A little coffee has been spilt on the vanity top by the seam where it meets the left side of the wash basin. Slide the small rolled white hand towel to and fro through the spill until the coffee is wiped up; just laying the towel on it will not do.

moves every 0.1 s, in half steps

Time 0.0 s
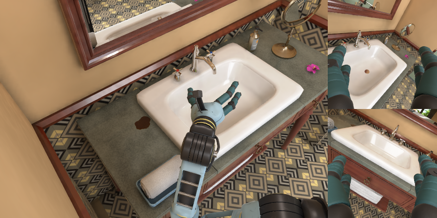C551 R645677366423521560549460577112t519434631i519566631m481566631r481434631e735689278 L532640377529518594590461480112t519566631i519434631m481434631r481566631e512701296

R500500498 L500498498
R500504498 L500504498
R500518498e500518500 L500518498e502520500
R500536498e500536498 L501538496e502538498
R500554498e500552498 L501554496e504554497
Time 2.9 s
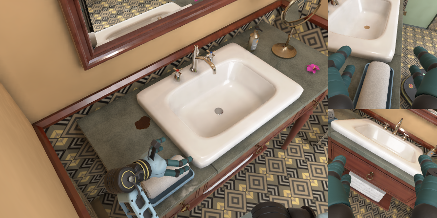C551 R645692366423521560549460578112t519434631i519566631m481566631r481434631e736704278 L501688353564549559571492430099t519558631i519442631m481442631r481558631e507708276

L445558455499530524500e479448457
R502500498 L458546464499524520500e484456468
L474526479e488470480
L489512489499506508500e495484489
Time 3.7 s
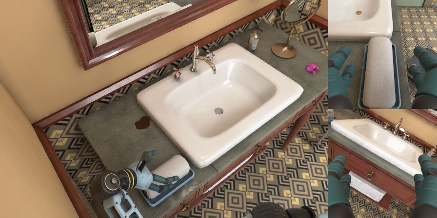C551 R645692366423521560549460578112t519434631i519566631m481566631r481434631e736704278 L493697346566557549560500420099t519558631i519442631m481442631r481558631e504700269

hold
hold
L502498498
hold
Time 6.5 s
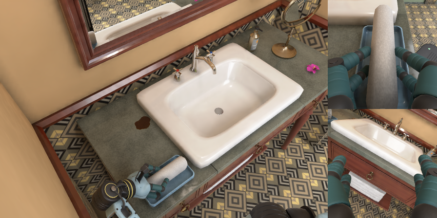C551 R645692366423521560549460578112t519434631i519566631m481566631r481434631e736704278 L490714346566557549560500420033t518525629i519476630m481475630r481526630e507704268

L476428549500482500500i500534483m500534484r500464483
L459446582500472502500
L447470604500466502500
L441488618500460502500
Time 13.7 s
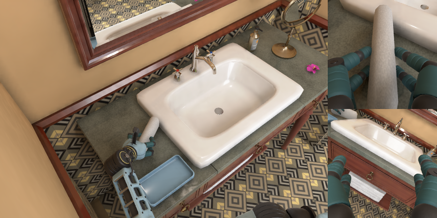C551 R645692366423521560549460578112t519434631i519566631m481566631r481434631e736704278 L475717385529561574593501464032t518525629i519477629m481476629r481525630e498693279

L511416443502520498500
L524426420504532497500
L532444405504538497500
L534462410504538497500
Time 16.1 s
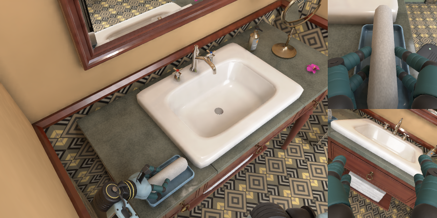C551 R645692366423521560549460578112t519434631i519566631m481566631r481434631e736704278 L491717346565557549560500420032t519525629i519477629m481476629r481525630e507701265

Lt500490497i500518494m500519494r500481494
L500496498t500499500i500499500m500501500r500501500
Lt500502500i500498500m500498500r500502500
L500494498t500503500i500497500m500497500r500503500
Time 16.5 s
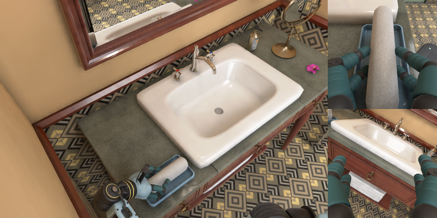C551 R645692366423521560549460578112t519434631i519566631m481566631r481434631e735704278 L490717345565558549560500420037t519527629i519473630m481473630r481528630e507701265

Lt500510500i500490500m500490500r500509500
L502490500t500526501i500474500m500475500r500525500
L502468498t500535501i500463500m500463499r500538499
L502440500t500526502i500470501m500470501r500530501
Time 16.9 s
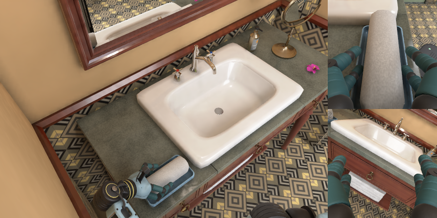C551 R645692366423521560549460578112t519434631i519566631m481566631r481434631e735704278 L490715346565557549560500420082t519551631i519453631m481452631r481549631e507700265

L500414502500498500500t500515500i500481500
L497400506500494500500e479470509
L492396513500486498500r500501500e479468509
L487396521502478498500
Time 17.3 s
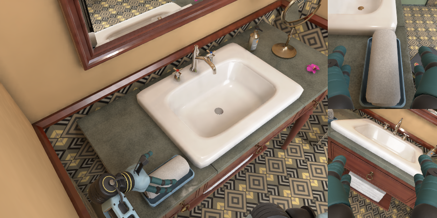C551 R645692366423521560549460577112t519434631i519566631m481566631r481434631e735704278 L490700346564558551562500422112t519566631i519434631m481434631r481566631e504696267

L485412522502474498500
L487432521500478500500
L492460513500484500500
hold
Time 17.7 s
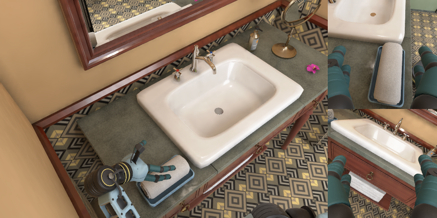C551 R645692366423521560549460577112t519434631i519566631m481566631r481434631e736704278 L487688350557558559572500430112t519566631i519433631m481434631r481566631e501693268

L500492502
hold
hold
hold
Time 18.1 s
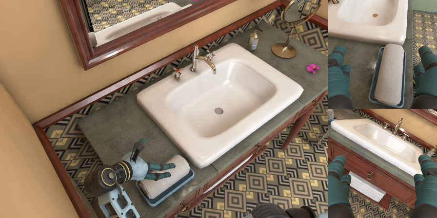C551 R645692366423521560549460578112t519434631i519566631m481566631r481434631e736704278 L487687351556557560573500432112t519566631i519433631m481434631r481566631e501693268

hold
hold
hold
hold
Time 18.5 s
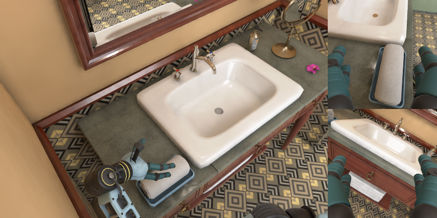C551 R645692366423521560549460578112t519434631i519566631m481566631r481434631e736704278 L487687351556557560573500432112t519566631i519433631m481434631r481566631e501693268

hold
hold
hold
hold
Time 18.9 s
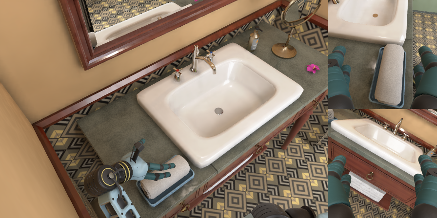C551 R645692366423521560549460578112t519434631i519566631m481566631r481434631e736704278 L487687351556557560573500432112t519566631i519433631m481434631r481566631e501693268

hold
hold
hold
hold
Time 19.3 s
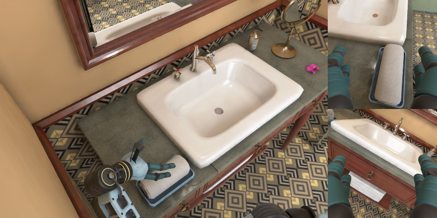C551 R645692366423521560549460578112t519434631i519566631m481566631r481434631e736704278 L487687351556557560573500432112t519566631i519433631m481434631r481566631e501693268

done
